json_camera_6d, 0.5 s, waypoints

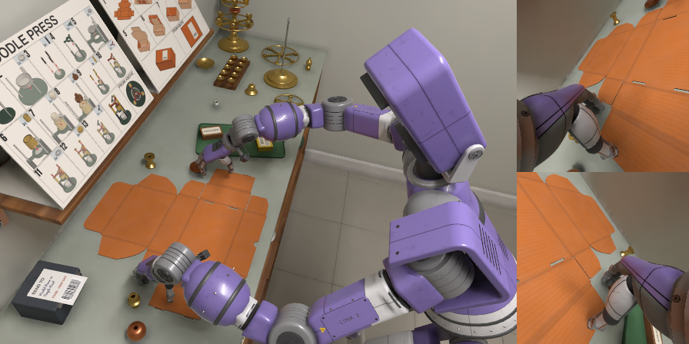R -137 -4 1366, 3 56 83, -100 2 3, 72, tips 15 3 125, 21 90 126, 4 90 125, -12 91 122. L -256 300 1059, -7 80 59, 71 45 -54, 73, tips 15 -3 124, 21 -91 126, 4 -91 125, -12 -92 122. Base. Camera 1000, 8 -71 -69
{"right": {"position": [-0.137, -0.004, 1.366], "rotation": [0.002, 0.829, -0.560, -0.999, 0.019, 0.026], "gripper": 0.072, "thumb": [0.015, 0.003, 0.125], "index": [0.021, 0.090, 0.126], "middle": [0.004, 0.090, 0.125], "ring": [-0.012, 0.091, 0.122]}, "left": {"position": [-0.256, 0.300, 1.059], "rotation": [0.699, -0.383, 0.604, 0.712, 0.454, -0.536], "gripper": 0.073, "thumb": [0.015, -0.003, 0.124], "index": [0.021, -0.091, 0.126], "middle": [0.004, -0.091, 0.125], "ring": [-0.012, -0.092, 0.122]}, "base": [0.000, 0.000, 0.000]}

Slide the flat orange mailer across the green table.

{"right": {"position": [-0.138, 0.024, 1.375], "rotation": [-0.235, 0.856, -0.461, -0.968, -0.166, 0.186], "gripper": 0.073, "thumb": [0.015, 0.003, 0.125], "index": [0.021, 0.091, 0.126], "middle": [0.004, 0.091, 0.125], "ring": [-0.012, 0.091, 0.122]}, "left": {"position": [-0.256, 0.311, 1.070], "rotation": [0.699, -0.382, 0.605, 0.712, 0.455, -0.535], "gripper": 0.073, "thumb": [0.015, -0.003, 0.124], "index": [0.021, -0.090, 0.126], "middle": [0.004, -0.091, 0.125], "ring": [-0.012, -0.091, 0.122]}, "base": [0.000, 0.000, 0.000]}
